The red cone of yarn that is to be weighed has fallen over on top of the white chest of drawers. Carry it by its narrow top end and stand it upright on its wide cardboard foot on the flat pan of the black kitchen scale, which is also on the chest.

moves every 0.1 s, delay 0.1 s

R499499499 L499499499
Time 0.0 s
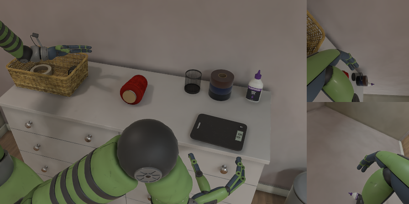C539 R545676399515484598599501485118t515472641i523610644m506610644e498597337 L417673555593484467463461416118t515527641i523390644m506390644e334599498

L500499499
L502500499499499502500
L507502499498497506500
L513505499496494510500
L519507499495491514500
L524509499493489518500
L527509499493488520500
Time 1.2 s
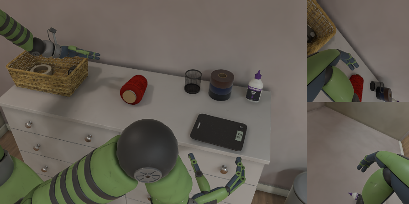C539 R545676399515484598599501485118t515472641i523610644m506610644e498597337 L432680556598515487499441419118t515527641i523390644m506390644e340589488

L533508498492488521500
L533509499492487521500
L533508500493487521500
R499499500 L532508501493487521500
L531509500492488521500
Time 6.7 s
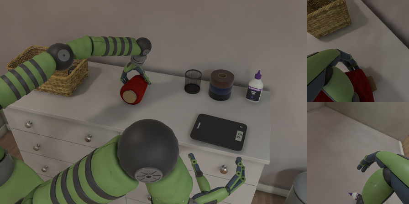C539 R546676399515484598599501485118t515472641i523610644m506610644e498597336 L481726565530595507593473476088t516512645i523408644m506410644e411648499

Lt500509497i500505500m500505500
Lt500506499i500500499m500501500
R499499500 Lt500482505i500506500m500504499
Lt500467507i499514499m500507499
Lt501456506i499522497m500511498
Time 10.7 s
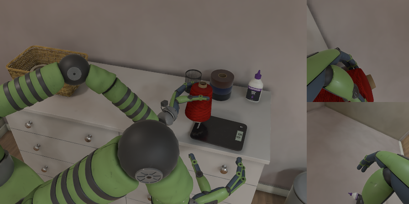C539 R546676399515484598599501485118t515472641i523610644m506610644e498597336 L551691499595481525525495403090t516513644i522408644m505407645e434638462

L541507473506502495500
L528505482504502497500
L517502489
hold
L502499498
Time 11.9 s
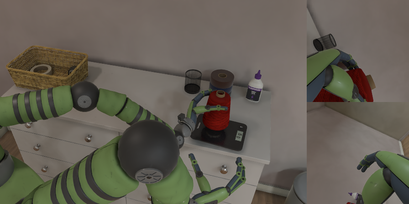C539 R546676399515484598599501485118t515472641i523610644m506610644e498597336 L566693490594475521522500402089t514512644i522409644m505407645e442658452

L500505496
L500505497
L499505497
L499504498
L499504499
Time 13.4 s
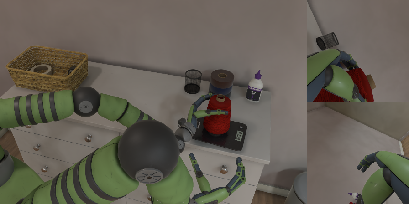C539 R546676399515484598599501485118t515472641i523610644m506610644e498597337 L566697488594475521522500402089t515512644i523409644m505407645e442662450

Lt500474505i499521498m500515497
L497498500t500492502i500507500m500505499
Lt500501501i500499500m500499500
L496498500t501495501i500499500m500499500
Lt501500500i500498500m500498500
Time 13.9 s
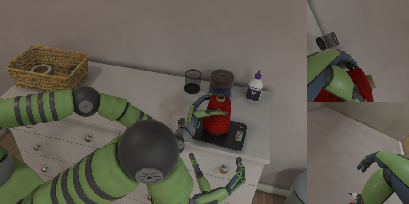C539 R546676399515484598599501485118t515472641i523610644m506610644e498597336 L566697488594475521522500402092t515514644i523408644m505406645e442662450

L496498500i500498500m500498500
L494497499t500505500i500494500m500494500
L491496499t500512498i500487500m500489500
L481492496500500503500t500513496i500485499m501487499
L470486494499500506500t500510497i500491500
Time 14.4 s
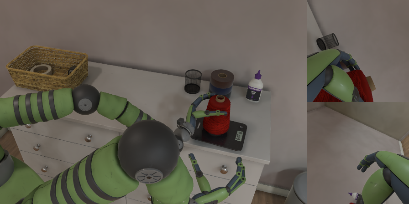C539 R546676399515484598599501485118t515472641i523610644m506610644e498597336 L565697488594474521522500402105t515519644i523399644m505398645e442660451

L459477491498500512500t500504499
L452469490496500516500
L451463489495500520500
L453461490495500522500
L460464491495500522500
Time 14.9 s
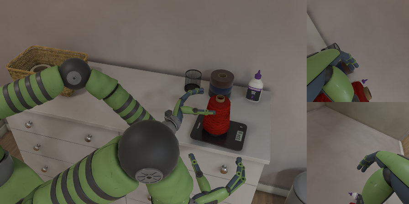C539 R546676399515483598599501485118t515472641i523610644m506610644e498597336 L551690485597490522522500403118t515528641i523390644m506390644e435634456

L468468493496500519500
L478477494497500514500
L487485497
L493493498499500504500
hold
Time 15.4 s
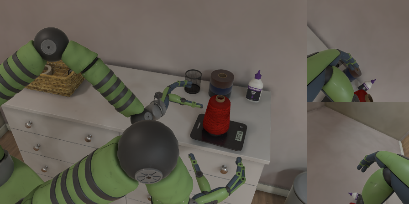C539 R546676399515483598599501485118t515472641i523610644m506610644e498597336 L539680482596514522522500403118t515528641i523390644m506390644e422612457

hold
hold
hold
hold
hold
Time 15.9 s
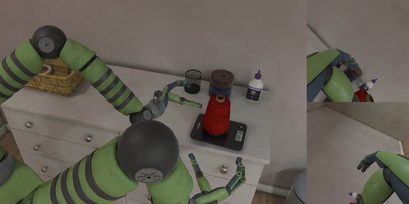C539 R546676399515484598599501485118t515472641i523610644m506610644e498597337 L538679482596516522522500403118t515528641i523390644m506390644e421611458

hold
hold
hold
hold
hold
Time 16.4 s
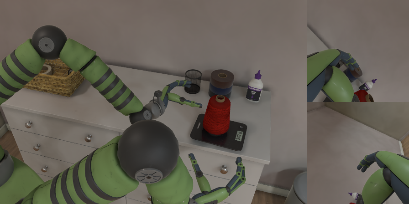C539 R546676399515484598599501485118t515472641i523610644m506610644e498597337 L538679482596516522522500403118t515528641i523390644m506390644e421611458

done
